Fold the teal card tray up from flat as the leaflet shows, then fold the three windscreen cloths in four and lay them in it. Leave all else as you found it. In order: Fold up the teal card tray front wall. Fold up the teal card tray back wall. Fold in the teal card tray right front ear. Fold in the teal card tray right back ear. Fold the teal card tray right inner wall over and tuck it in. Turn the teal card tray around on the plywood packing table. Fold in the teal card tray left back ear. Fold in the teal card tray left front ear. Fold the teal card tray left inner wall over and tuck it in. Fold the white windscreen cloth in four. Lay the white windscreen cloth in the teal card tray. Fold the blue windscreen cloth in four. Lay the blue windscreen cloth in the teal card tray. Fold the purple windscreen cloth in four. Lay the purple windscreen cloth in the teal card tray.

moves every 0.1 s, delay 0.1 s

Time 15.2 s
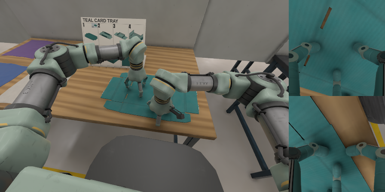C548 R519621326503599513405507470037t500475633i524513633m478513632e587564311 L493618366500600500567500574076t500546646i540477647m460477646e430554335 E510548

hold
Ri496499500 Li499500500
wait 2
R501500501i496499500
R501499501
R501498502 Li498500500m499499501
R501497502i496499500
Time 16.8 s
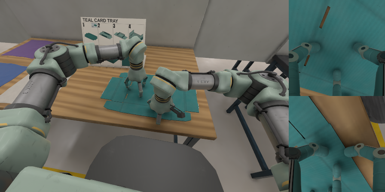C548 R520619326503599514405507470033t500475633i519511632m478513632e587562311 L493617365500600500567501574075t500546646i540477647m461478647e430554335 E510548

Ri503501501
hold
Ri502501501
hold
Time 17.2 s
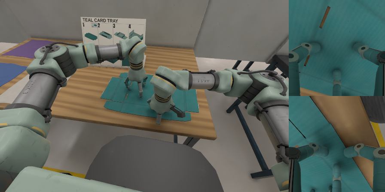C548 R520619326503599514405507470035t500475633i522512633m478513632e587562311 L493617365500600500567500574075t500546646i539477647m461478647e430554335 E510548

hold
R500499498 L500504498
R500499497 L500505498m498498500
R500499495
R500499493 Li498501501m498498501
R499500492
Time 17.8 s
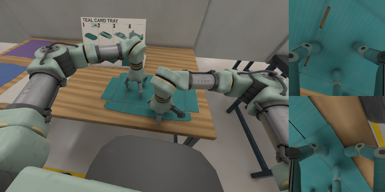C548 R520619325503599514405507470035t500475633i522512633m478513632e587562311 L493618365500600500567500574075t500546646i539477646m460478646e430554335 E510548

R499500493
R499501494 Lm498497501
R500502496
R500504497
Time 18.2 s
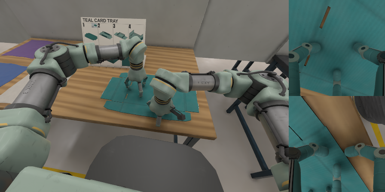C548 R519619324503599514405507470035t500475633i522512633m478513632e587563311 L493618366499600500567501574075t500546646i539477647m460478647e430554335 E510548

R500505497
R500505499
R500503500
R501501503 Li499501500
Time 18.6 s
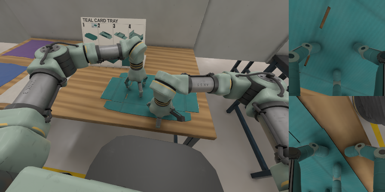C548 R519621323503599514405507470035t500475633i522512633m478513632e587564311 L493617366499600500567501574075t500546646i539477647m460477647e430554335 E510548

R501500505
R501499505
R501499505
hold
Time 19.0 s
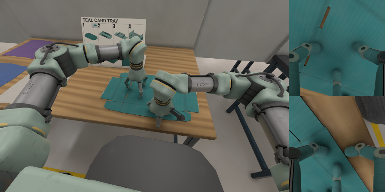C548 R520621325503599514405507470035t500475633i522512633m478513632e587564311 L493618366500600500567501574075t500546646i539477647m460477647e430554335 E510548

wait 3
Ri501501500
R501499500
R501499501 Li500501500
R501499502
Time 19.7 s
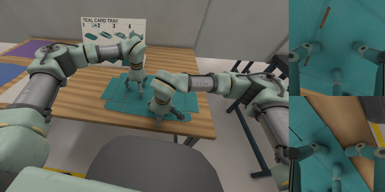C548 R520621325503599514405507470035t500475633i522513632m478513632e587564311 L493618365500600499567501574075t500546646i539477646m460477647e430554335 E510548

R501498502
R500497501501500500500
R500495500503500499500i499499500 Lm499497501
R500493500504500499500
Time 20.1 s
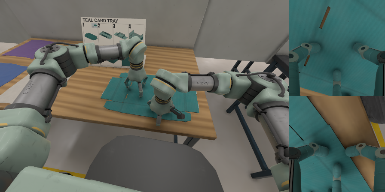C548 R520621326503599514405507470036t500475633i523513633m478513632e587564311 L493618365500600499567501574075t500546646i539477646m460477647e430555335 E510548

R500492500505500499500 Li500502501
R500492500505500499500
R500492500505500499500
R500493500505500499500
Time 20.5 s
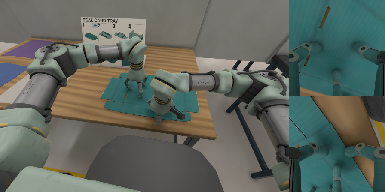C548 R520619326504598520405510470035t500475633i522513633m478513632e587561311 L493618365500600499567501574075t500546646i539477646m460477647e430554335 E510548

R500492500505500499500
R500493500505500499500
R501492501505500499500
R501493501504500499500
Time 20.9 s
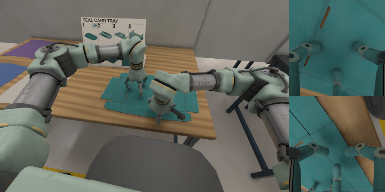C548 R520617327505597525405513471035t500475633i522513633m478513632e586559312 L493618365500600499567501574075t500546646i539477647m460477647e430554335 E510548

R501493501504500499500
R500493501504500499500
R500494501504500499500
R500495500 Lm499498500
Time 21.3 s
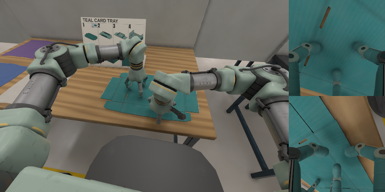C548 R520615327506596529405515471035t500475633i522513633m478513632e586557312 L493618365500600499567501574075t500546646i539477647m460477647e430554335 E510548

Li501502500
R500498499501500500500
Li501502501
hold
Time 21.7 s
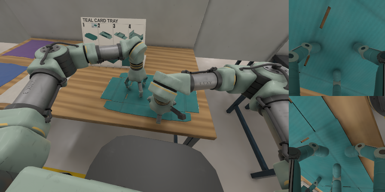C548 R520614327507595530405516472035t500475633i522513633m478513632e586557312 L493618365499600500567501574075t500546646i539477646m460477646e430554335 E510548

Lm499498501
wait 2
R500500499499500500500
R500502497497500501500 Li501501501
R499505494494500501500
R499507491492500502500 Lm500498501
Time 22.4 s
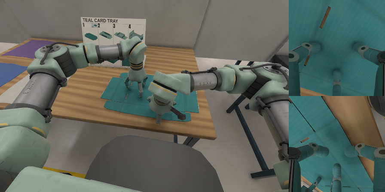C548 R520615327506596529405515471035t500475633i522513633m478513632e586557312 L493618365499600500567501574075t500546646i539477647m460477646e430554335 E510548

R499509490490500502500
R499509492489500502500
R499510494490500502500
R499510496492500502500 Li501501500
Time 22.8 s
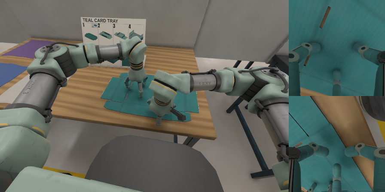C548 R520617324504598519405510470035t500475633i522513633m478513632e587561311 L493618365499600500567501574075t500546646i539477647m461477647e430554335 E510548

R500509498
R500508499
R500506500 Lm499499501
R500503501
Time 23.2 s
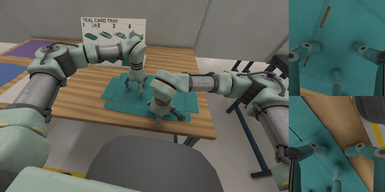C548 R519620324503599514405507470035t500475633i522513633m478513632e587564311 L493618365500600499567501574075t500546646i540477646m461477647e430554335 E510548

Li501501501
R500500502
R501499501
hold
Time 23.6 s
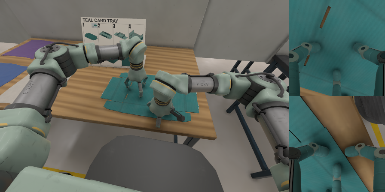C548 R519621324503599514405507470035t500475633i522513633m478513632e587564311 L493618365500600499567501574075t500546646i540477647m461477647e430554335 E510548

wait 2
Lm498499501
hold
R500499500
R500499501
R500499503
hold
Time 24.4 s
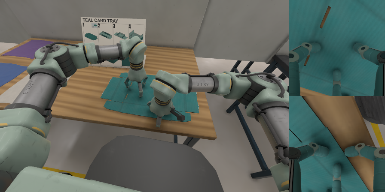C548 R520621325503599514405507470035t500475633i522512633m478513632e587564311 L493618365500600499567501574075t500546646i539478647m461477647e430554335 E510548

R500499502
hold
hold
Li501500500
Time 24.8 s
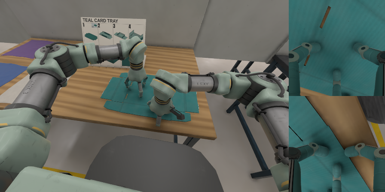C548 R520621325503599514405507470035t500475633i522512633m478513632e587564311 L493618365500600499567501574075t500546646i540477646m461477647e430554335 E510548

hold
hold
R501499501
R501499502
Li501500501
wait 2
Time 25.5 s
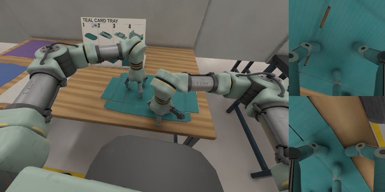C548 R520621326503599514405507470036t500475633i523513633m478513632e588564311 L493618365500600499567501574075t500546646i540478646m461477647e430555335 E510548

hold
R501500501
R501500502 Lm497499500
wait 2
Ri498499499 Li501499501
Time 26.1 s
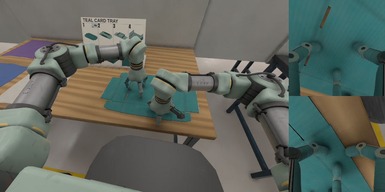C548 R520621326503599514405507470036t500475633i524514633m478513632e588564311 L493618366499600500567501574075t500546646i539478646m460477646e430555335 E510548

Ri497499499
R500500501i497498499
Ri496498499 Lm498499501
R500499501
R500499501503500499500
R500498501505500499500i495498499
R500497500507500499500i495497499
R500497500508500499500i494497499
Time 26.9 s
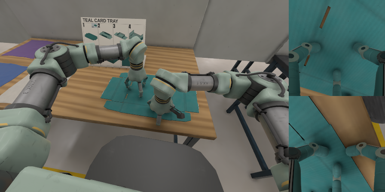C548 R520621327504599516405508470036t500475633i524514633m478513632e587563311 L493618366499600500567501574075t500546646i539477647m461477646e430554335 E510548

R500497500509500498500
R500497499509500498500i494498498
R499497499509500498500 Lm497498501
R499496500509500498500e497492502
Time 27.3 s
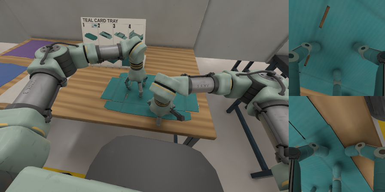C548 R520620327505597524405513471035t500475633i523512633m478513632e586562311 L493618366499600500567501574075t500546646i540477647m461478646e430554335 E510548

R499496500508500499500e496488502 Lm497497501e500509500
R500496500508500498500i495499497e495486502
R500496499508500499500e495486502
R500496499508500498500e495488503
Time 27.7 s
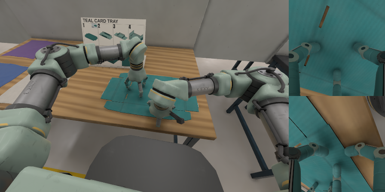C548 R520620327507595532406517472035t500475633i522512633m478513632e585558312 L493618366499600500567501574075t500546646i540477647m461478646e430555335 E510548

R499496499508500499500e494492503 Li500499500
R500497498508500498500i502501501 Lm496497501
R500495498508500498500i504501502 Li499500500
R500496498508500498500
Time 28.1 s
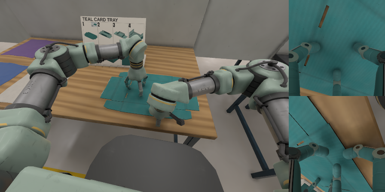C548 R518615325508591540406520473033t500475633i519512631m478513632e581551311 L491614364499600500567501574075t500546646i540477647m461478646e428552333 E510548

R500495498509500498500
R500495498509500499500
R500496498509500498500 Lm496496501
R500496498509500499500e489488502
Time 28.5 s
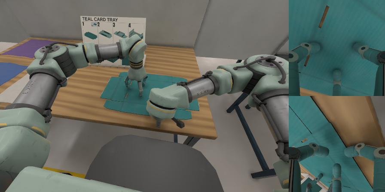C548 R518613325510587548406524475035t500475633i522512633m478513632e579549312 L491614364500600500567501574075t500546646i540477646m461478646e428552333 E510548

R500496498508500498500e488482503
R499495498508500498500e485477503
R499495498508500498500e484475503 Li499501501
R500495498508500498500e480474501
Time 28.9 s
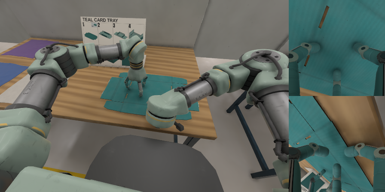C548 R520615327512583555407528477035t500475633i522512633m478513632e576546314 L493617366500600499567501574075t500546646i540477646m460477646e430555335 E510548

R500495498508500498500e481473501
R500495498507500499500e480473499
R500496498505500499500e485480499
hold
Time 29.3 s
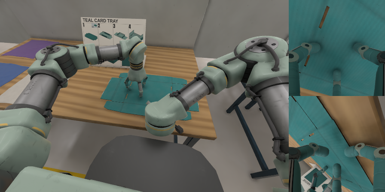C548 R520615326513578562407532480035t500475633i522512633m478513632e569538315 L493618366499600500567501574075t500546646i539477647m460477647e430556335 E510548

hold
R501499499
Lm497496501
hold
hold
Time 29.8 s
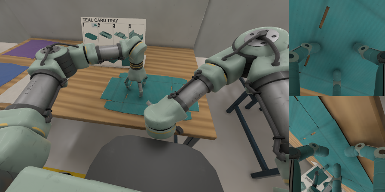C548 R520614326514577563407532480035t500475633i522512633m478513632e568537315 L493617366499600500567501574076t500546646i539477647m460477647e430555335 E510548

R500500499498500501500 L500507498i499502500m498496501
R499500498496500501500 L500508498
R497502497491499502500
R496503497487498503500
R496505497483498503500 Li499502501
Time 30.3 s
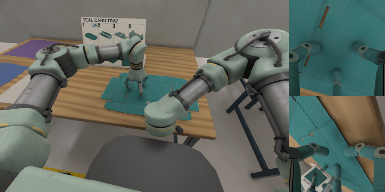C548 R519615326512581558407530478035t500475633i522512633m478513632e571538315 L493617366500600499567501574076t500546646i539477646m460477646e430555335 E510548

R496505498481497504500
R497506499480497504500
R498507500480498504500
R499508501480498504500 Li499503501
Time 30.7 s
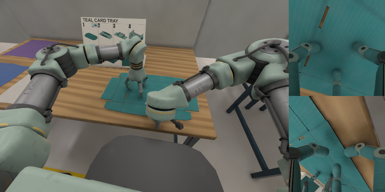C548 R518617325508591541407521470035t500475633i522512633m478513632e579544314 L493617366499600499567501575076t500546646i540477646m460477646e430555335 E510548

R500508502481499504500 Lm498497502
R500506503484500503500
R500504503488500502500
hold
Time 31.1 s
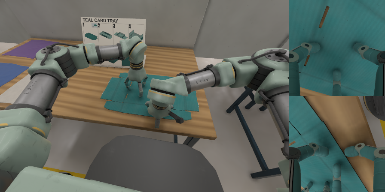C548 R518620325504597524406512467035t500475633i522512633m478513632e583548313 L493617366500600499567501574076t500546646i540477647m461477647e430555335 E510548

R501501501496500501500
Lm498497501
hold
hold
